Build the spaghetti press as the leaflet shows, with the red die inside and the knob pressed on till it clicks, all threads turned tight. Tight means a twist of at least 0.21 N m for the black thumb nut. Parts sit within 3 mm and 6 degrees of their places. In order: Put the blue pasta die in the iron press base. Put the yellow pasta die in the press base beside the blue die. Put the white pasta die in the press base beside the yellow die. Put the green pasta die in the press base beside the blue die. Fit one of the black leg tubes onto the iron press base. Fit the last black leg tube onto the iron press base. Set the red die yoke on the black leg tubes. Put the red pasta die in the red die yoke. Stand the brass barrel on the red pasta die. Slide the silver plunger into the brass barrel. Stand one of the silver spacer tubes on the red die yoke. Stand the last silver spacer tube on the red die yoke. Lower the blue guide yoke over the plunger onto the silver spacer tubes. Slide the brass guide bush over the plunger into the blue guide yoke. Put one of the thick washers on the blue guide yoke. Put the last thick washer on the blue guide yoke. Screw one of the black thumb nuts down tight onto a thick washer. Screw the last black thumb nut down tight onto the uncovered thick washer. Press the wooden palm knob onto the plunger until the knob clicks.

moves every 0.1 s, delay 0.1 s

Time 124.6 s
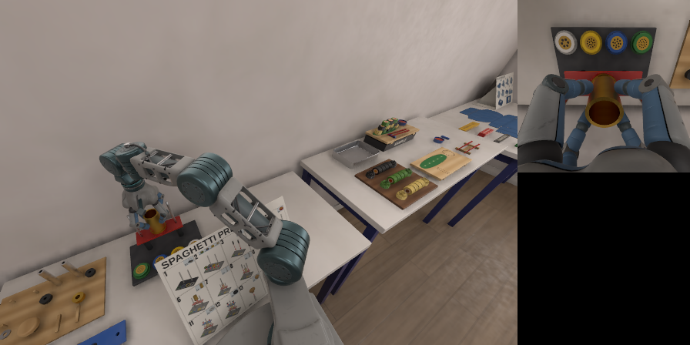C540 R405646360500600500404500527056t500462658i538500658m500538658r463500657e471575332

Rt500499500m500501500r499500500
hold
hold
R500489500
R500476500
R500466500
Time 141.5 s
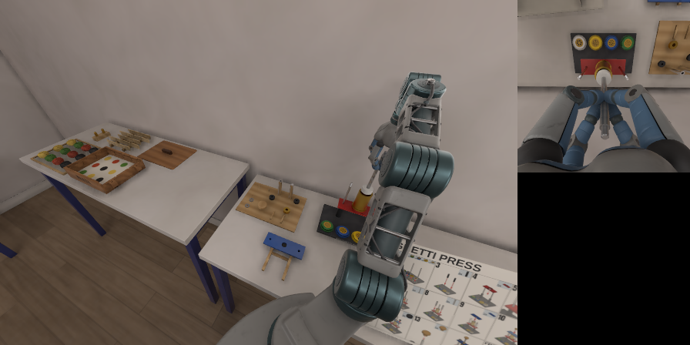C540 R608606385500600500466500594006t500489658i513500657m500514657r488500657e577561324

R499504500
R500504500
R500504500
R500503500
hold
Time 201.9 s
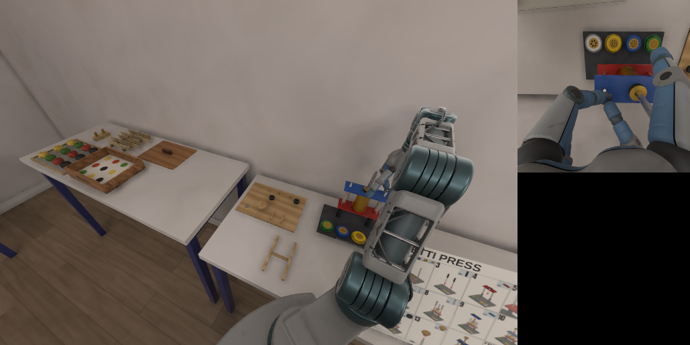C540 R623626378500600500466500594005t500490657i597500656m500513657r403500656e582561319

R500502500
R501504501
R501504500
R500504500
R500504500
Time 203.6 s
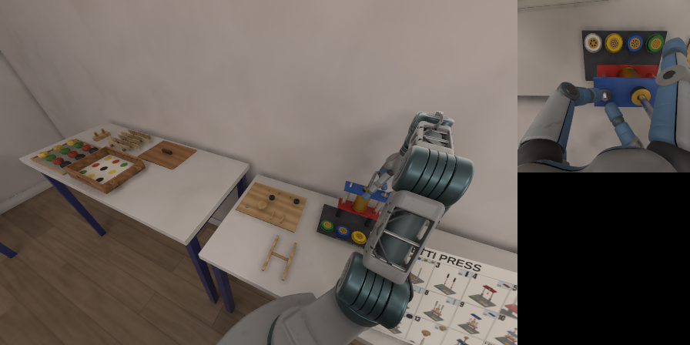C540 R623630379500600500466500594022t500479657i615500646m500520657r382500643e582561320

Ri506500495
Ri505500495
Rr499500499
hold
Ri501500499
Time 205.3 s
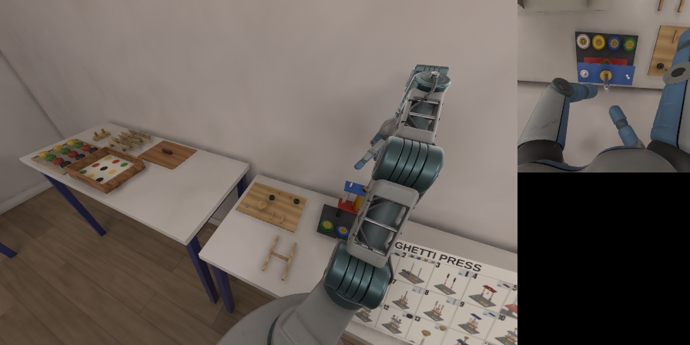C540 R605599387500600500460500592033t500474657i624500638m500526658r376500638e571560329

R450497522500497501500
R450502521500497501500
R449507520500497500500
R449511518500497500500
R451516516500497500500
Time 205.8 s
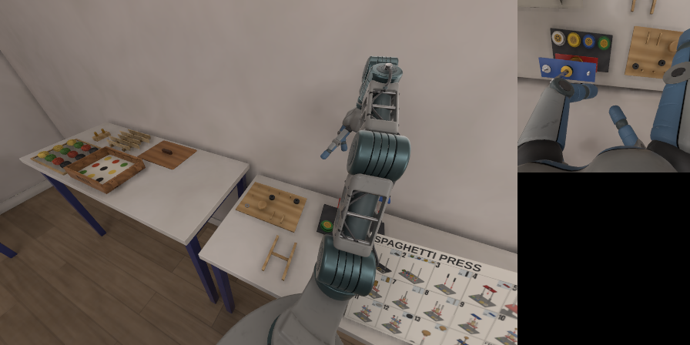C540 R578599398501600500456500590033t500474657i624500638m500526658r376500638e558558333

R452520514500498501500
R454524513500498501500
R455527511500497500500e486499501
R456530509501497500500e485498501
R458532507501497500500
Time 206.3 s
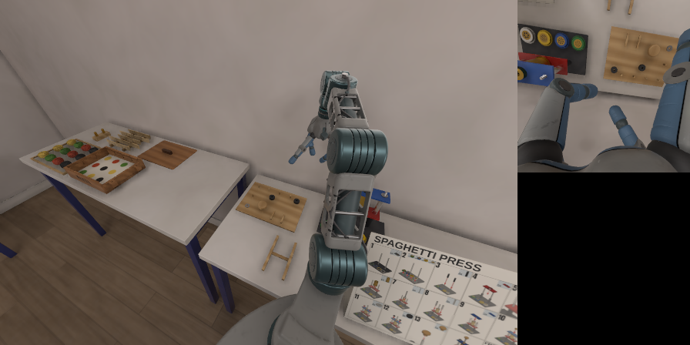C540 R554611405500600499452501587033t500474657i624500638m500526658r376500638e549557334

R457534506500497500500
R458535506500498500500
R461535505500498501500
R461536503500497501500
R460537502501497500500
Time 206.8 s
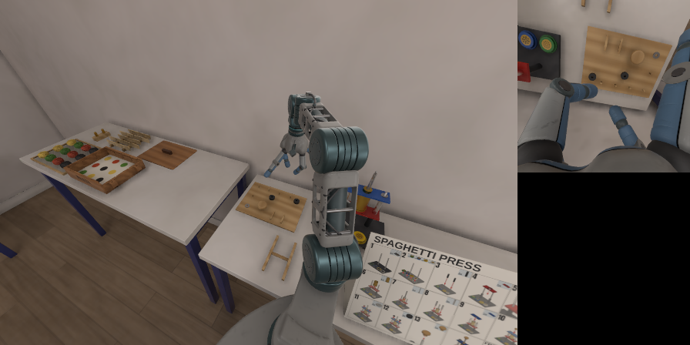C540 R532630408500600499448501585033t500474657i624500638m500526658r376500638e540558338

R461538502501497500500
R462538501
R463539501500497501500
R463539500500497500500
R463539500500497500500
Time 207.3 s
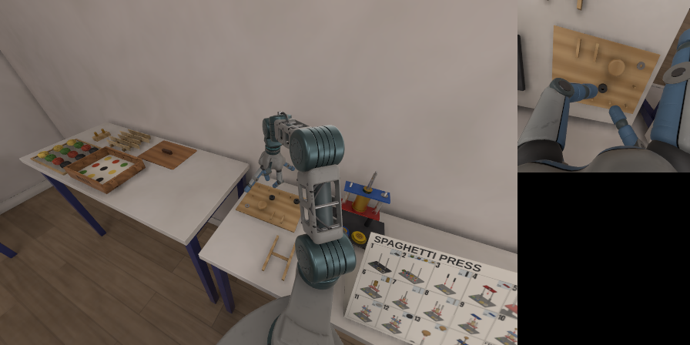C540 R512651409500600499444501583033t500474657i624500638m500526658r376500638e530562345

R463539500
R464539500501498501500
R467537501501497501500
R471533500
R478528500500498500500
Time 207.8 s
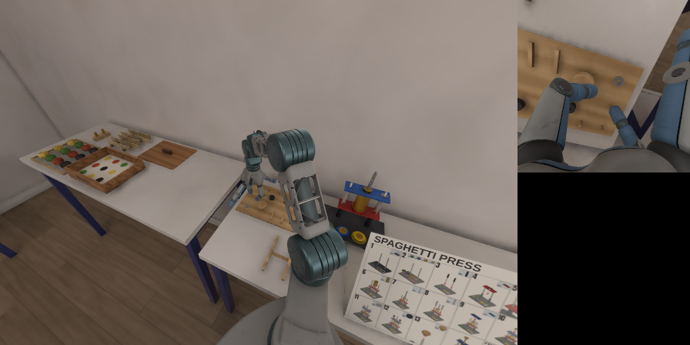C540 R493671409500600499440501580033t500474657i624500638m500526658r376500638e517570354

R484522500
R492512500
hold
hold
hold
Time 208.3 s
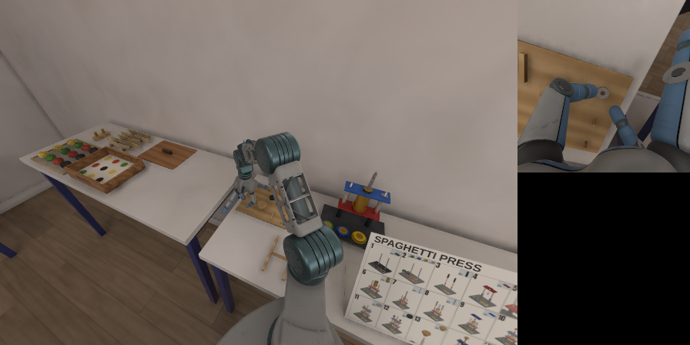C540 R487679410500600500439501579033t500474657i624500638m500526658r376500638e514573356

hold
R501506500499500502500
R501511500498500503500
R502512501498500503500
R501510501498500503500e507509506
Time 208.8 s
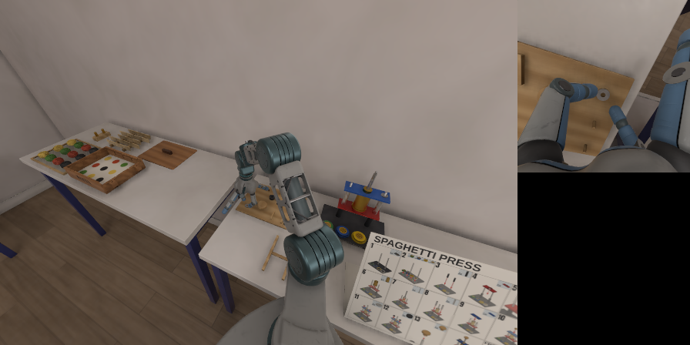C540 R487682409498600498439500579033t500474657i624500638m500526658r376500638e515575358

R500506500
hold
hold
hold
Rm500501500
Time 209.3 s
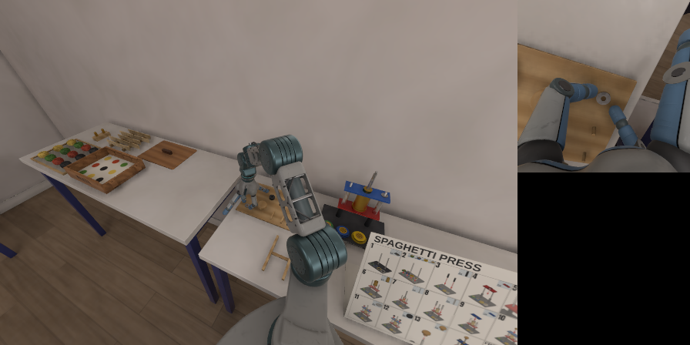C540 R488684410495600496439500579032t500474657i624500638m500526657r376500638e516576359

hold
R500501500
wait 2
Rt500504500m500496500
hold
Rt500505500m500496500
Rt500505500m500496500
Rm500496500
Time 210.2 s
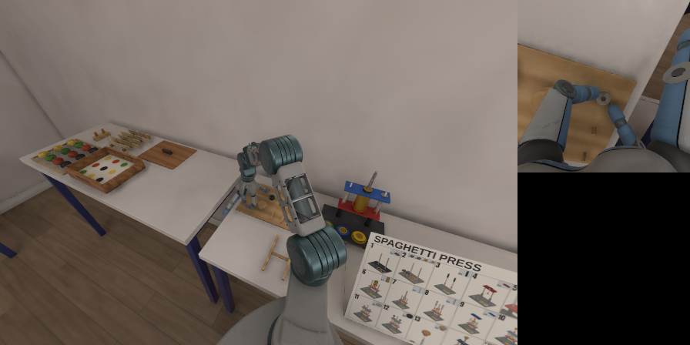C540 R488684410495600496439500579023t500480657i624500638m500522657r376500638e516576359

R500502500t500505500m500496500
Rt500505500m500496500
R500501500m500496500
Rt500505500m500496500
Rt500505500m500496500
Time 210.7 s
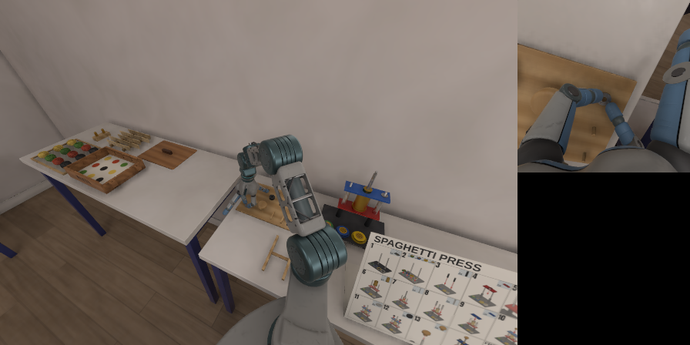C540 R488684410495600496439500579010t500486657i624500638m500516657r376500638e516576359

Rt500505500m500495500
Rt500505500m500495500
Rt500505500m500495500
Rt500501499m500498499
Rt500504497i498500502m500494496r502500501
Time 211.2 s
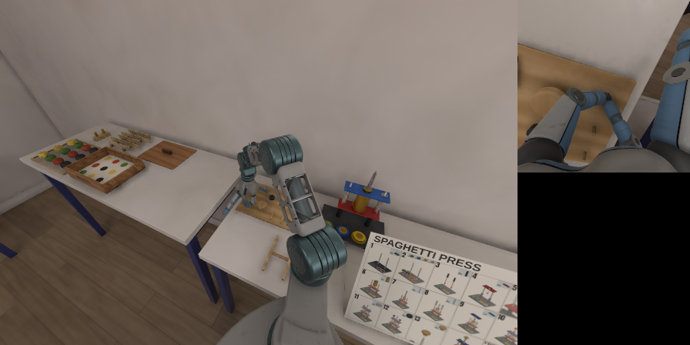C540 R487683410495600497439500579003t500491658i624500638m500513658r376500638e516576359

R500502500t500507495i494500505m500489493r506500505
Ri493500506r507500506
Ri493500506r507500505
Ri493500505r507500505
Ri493500505r507500505
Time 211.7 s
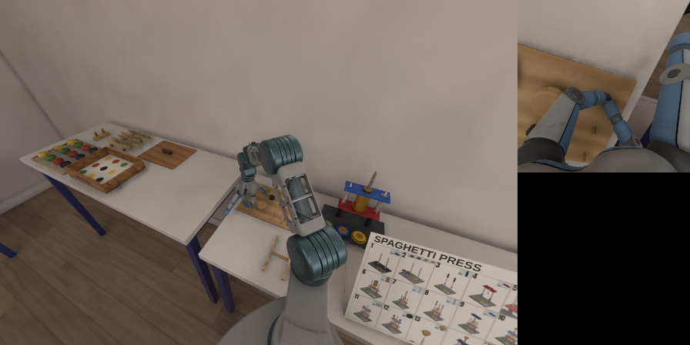C540 R488683410495600497439500579003t500490657i616500645m500513657r385500645e516576359

Ri493500505r507500505
R500499500i493500505r507500505
R500495500500500499500i493500505r507500504
R500490500501500498500r507500504
R500482500503500497500i499500501r508500504
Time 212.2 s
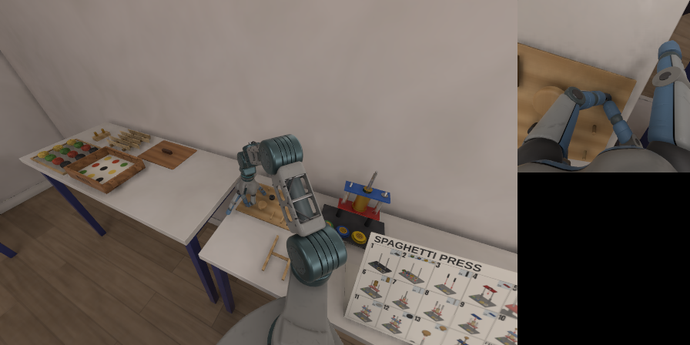C540 R488681410497600497439500579003t500491657i606500652m500513657r395500652e516575358

R502475499503500497500i503500498r507500504
R511472496502501498500
R523472494500502499500
R535472492500503499500
R541471490500504499500
